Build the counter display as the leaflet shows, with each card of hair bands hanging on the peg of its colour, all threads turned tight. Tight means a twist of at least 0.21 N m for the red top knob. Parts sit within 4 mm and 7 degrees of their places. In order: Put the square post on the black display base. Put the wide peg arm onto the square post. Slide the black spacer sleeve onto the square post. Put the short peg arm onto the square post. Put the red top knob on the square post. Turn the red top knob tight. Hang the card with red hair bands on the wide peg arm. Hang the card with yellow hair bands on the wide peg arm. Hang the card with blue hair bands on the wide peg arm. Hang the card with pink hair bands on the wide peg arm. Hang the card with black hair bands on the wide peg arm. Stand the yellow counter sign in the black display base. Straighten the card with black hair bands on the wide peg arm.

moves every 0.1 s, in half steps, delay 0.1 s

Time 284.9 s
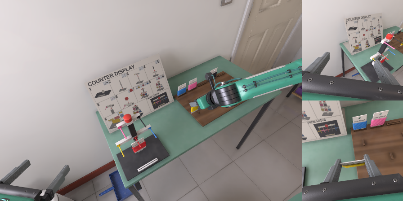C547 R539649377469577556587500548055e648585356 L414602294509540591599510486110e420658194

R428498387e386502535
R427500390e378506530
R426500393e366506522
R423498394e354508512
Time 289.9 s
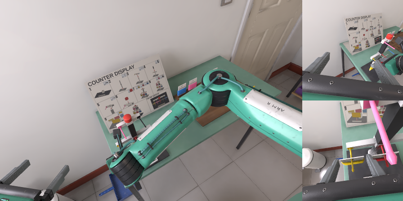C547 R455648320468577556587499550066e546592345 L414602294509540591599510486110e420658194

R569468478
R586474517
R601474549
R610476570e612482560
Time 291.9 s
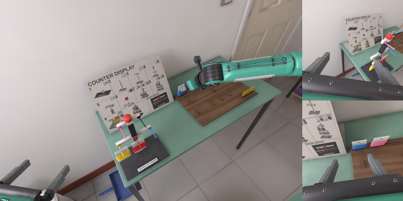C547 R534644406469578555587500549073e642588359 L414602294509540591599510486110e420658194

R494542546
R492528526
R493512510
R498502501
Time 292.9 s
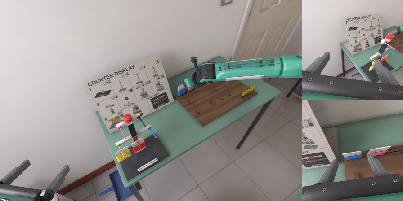C547 R533654418470578555588500548073e638592361 L414602294509540591599510486110e420658194

hold
hold
R497510508500500500495
R492522517
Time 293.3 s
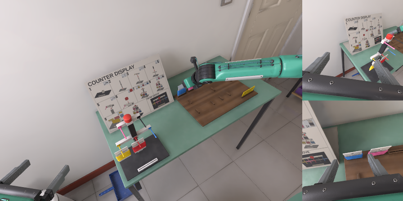C547 R533654418470577555588500548073e638592361 L414602294509540591599510486110e420658194

R488532523
R488534523
R489528520
R492522517
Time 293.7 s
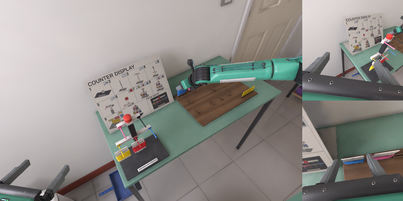C547 R530661423470578555588500548068e633596362 L414602294509540591599510486110e420658194

R498512510
R501502502
hold
R502498499500500500492
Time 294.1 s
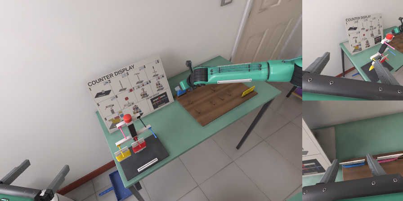C547 R529663425470578555588500548068e631598362 L414602294509540591599510486110e420658194

R502498499
R501498497500500500492
R501498497
R502498499501500502492
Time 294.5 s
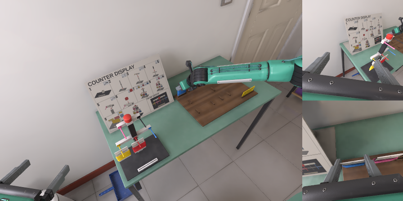C547 R529663425470578555588500548056e631598362 L414602294509540591599510486110e420658194

Re498492501
R502496499
R502488499
R501478497
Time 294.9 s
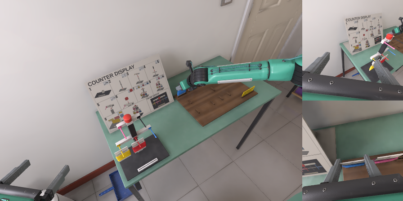C547 R529663425469577555588500548055e631596362 L414602294509540591599510486110e420658194

R501472497
R502474499
R502482499
hold
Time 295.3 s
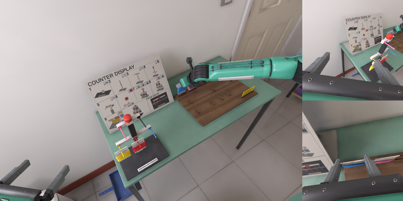C547 R529658425469577556588500548055e632595362 L414602294509540591599510486110e420658194

hold
hold
R508492488
R515484474
R524470450
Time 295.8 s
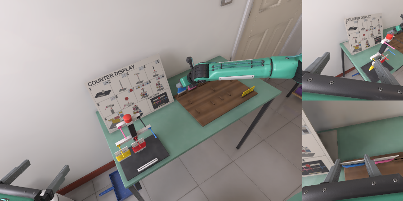C547 R530657424469577555588500548055e632594362 L414602294509540591599510486110e420658194

R526462425
R512464398e526482490
R491472381e505484498
R468486379e479492507
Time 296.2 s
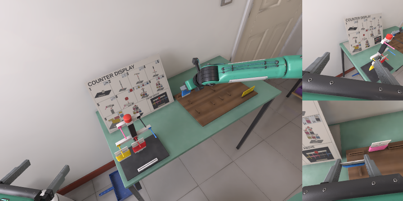C547 R533651409469577556588500548055e640591360 L414602294509540591599510486110e420658194

R453496379e452500515
R447500379e438504519
R447498379500498500500e429508518
R448498378e420506518
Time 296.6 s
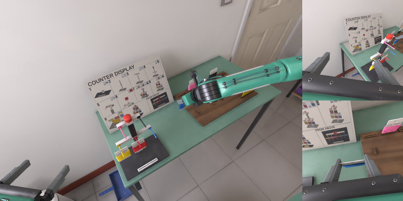C547 R524649383469577556588500548055e633590362 L414602294509540591599510486110e420658194

R448500378e406506515
R447498379e394508512
R449500380e387510506
R449498380e378512497
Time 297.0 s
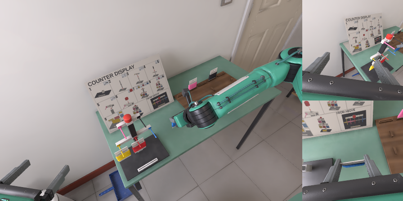C547 R513649357469577556587500549055e613592365 L414602294509540591599510486110e421658194

R451498384e375510490
R452498397
R454500420
R453498462
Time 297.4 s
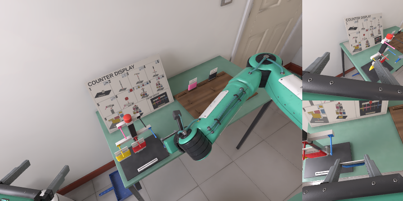C547 R502649333469577556587500549055e587594363 L414602293509540591599510486110e420658194

R455498498
R468498521501498502500
R480498524
R492498517
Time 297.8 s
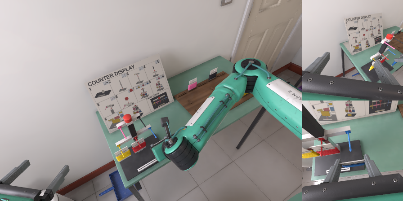C547 R492649330469577556587500549055e578595361 L414602294509540591599510486110e420658194

hold
hold
hold
R499498507e500490500
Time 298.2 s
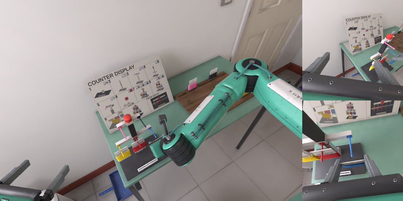C547 R491649332468577556587500550055e578595361 L414602293509540591599510486110e420658194

R493498514499500498500e500492500
R492498517e503498501
R492500517e505504502
R492500521e505498502
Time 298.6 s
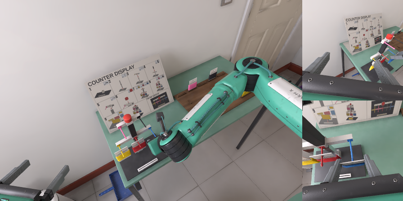C547 R489649335469577556587499550055e578594361 L414602294509540591599510486110e420658194

R490498522
R491498519
R492498517
R497500508
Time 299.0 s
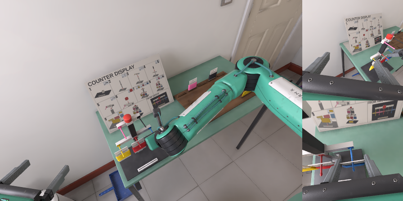C547 R486649339469577556587499549055e579594362 L414602294509540591599510486110e420658194

hold
R502498499
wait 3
R504498500
hold
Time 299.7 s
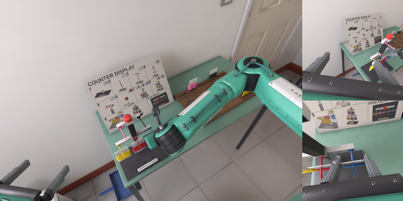C547 R486649340469577556587499550055e579594362 L414602294509540591599510486110e420658194

hold
hold
R502498499498500501511
hold
R504498498500500500500
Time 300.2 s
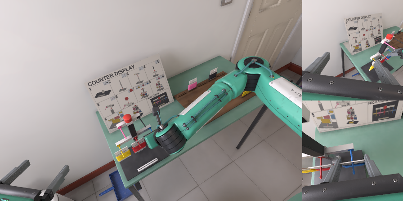C547 R486649340469577555587500550055e580594362 L414602293509540591599510486110e420658194

hold
R502498499
hold
R506496493
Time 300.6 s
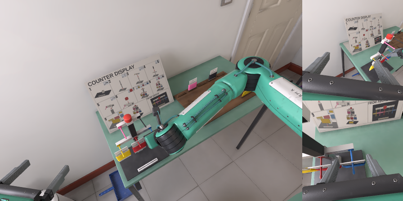C547 R486649340469577555587500550066e580594362 L414602293509540591599510486110e420658194

R513490481
R524482465
R536474453
R544472472e515484504
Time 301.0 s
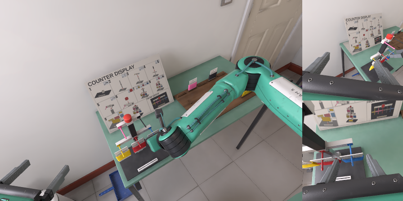C547 R489647335469577555587500550066e580594362 L414602294509540591599510486110e420658194

R551474510497500497500e549478511
R559478555494500496500e587482518
R566478589494500496500e612482516
R571474606492502497500
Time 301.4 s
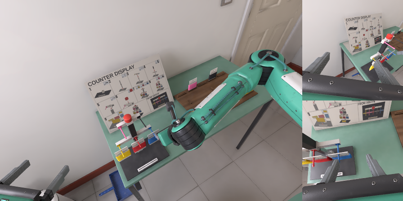C547 R500641341470579553587499550066e590590364 L414602294509540591599510486110e420658194

R573476610491502495500
R572476613491500495500e620486495
R574482612491500495500
R574486614494502496507
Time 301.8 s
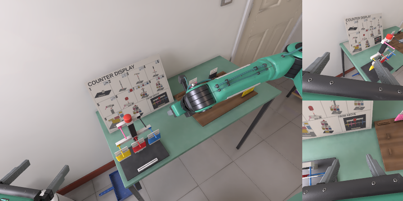C547 R516637365473584548587500550066e617587365 L414602293509540591599510486110e420658194

R575492615494502496500
R575496615491500495500e573500481
R574498614491500495500e560498482
R574502614493502494500e542500486
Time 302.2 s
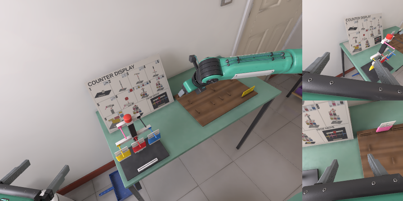C547 R531636390476587542587500549073e636587361 L414602294509540591599510486110e420658194

R574508614493502494500
R566514611494500496500
R560526607494500496500
R545542592495502498500
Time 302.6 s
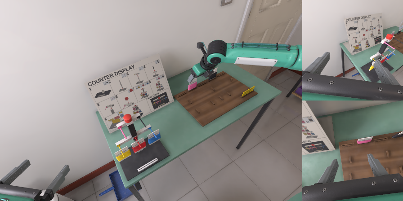C547 R546638414479591537587500549073e644588358 L414602294509540591599510486110e420658194

R523554573497502499500e478522510
R506554548499500498500e474520510
R497542528e475516509
R496528511
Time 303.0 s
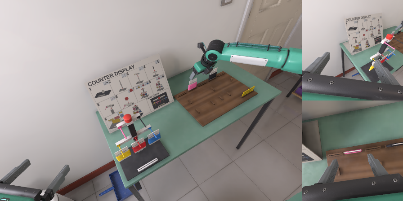C547 R551649429481592534587500549073e641593359 L414602294509540591599510486110e420658194

R496510502
hold
hold
hold
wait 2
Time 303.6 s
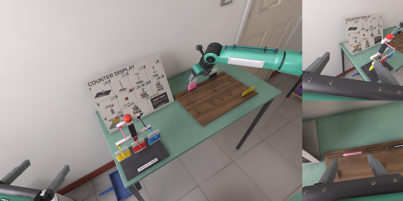C547 R550652430481592535587500548073e639594360 L414602294509540591599510486110e420658194

R499498498
hold
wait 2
R499512503500500500495
R495528509
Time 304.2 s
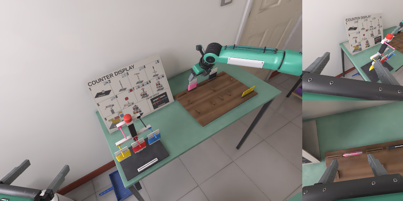C547 R550652430481592535587500548073e639594360 L414602294509540591599510486110e420658194

R492538512
R491538515
R493536514
R496528511
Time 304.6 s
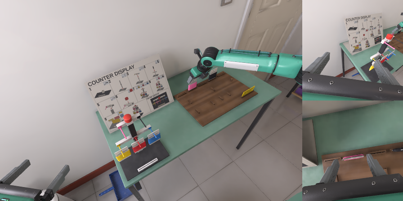C547 R548660432481592535587500549068e636598361 L414602294509540591599510486110e420658194

R497514503
R500504500
hold
R502498499500502500492
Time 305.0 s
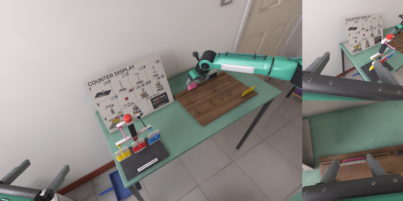C547 R547664434481592535587500549068e634600361 L414602294509540591599510486110e420658194

hold
hold
R501496497500500500492
hold
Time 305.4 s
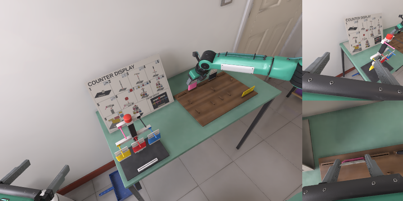C547 R547664434481592535588500548060e633600362 L414602294509540591599510486110e420658194

R502498499501500502492
hold
hold
R501496497
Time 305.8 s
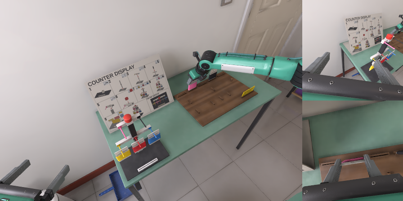C547 R547664434481592535588500548055e634600361 L414602294509540591599510486110e420658194

R501488497
R501476497
R501472497
R501474497e498486501
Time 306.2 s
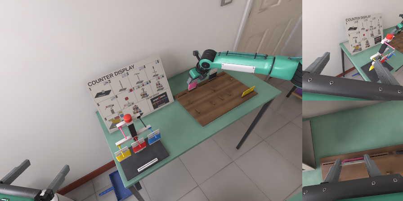C547 R547662434481592535588500548055e634599361 L414602294509540591599510486110e420658194

R502484499e496488502
hold
hold
hold
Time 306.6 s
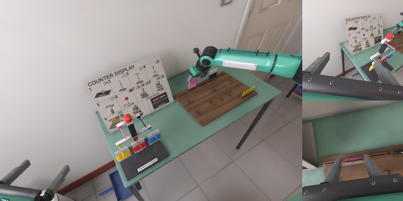C547 R547658434481592535588500548055e634597361 L414602294509540591599510486110e421658194

R507490486
R515482469
R523466444500498500500
R523456420
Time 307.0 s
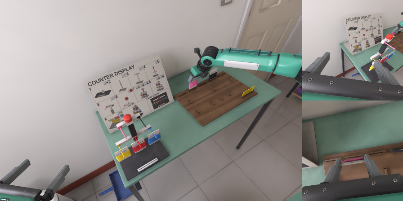C547 R549657431481592535588500548055e637596361 L414602294509540591599510486110e421658194

R503450398e540476487
R475452384e513472494
R450458382
R434462385499498498500
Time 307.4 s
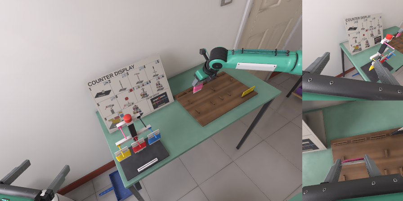C547 R549647411480591536588500548055e646591357 L414602293509540591599510486110e420658194

R427464386
R429464385e441478520
R429464385e435478520
R429464385e426478520
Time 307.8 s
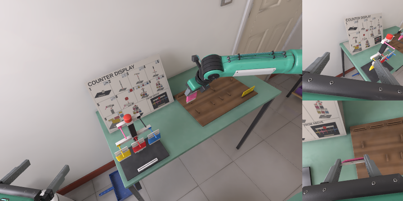C547 R534639387481591536587499549055e638587360 L414602294509540591599510486110e420658194

R430466387498498501500e418476517
R430464387e410474514
R430464387e399472510
R430464387e392468504
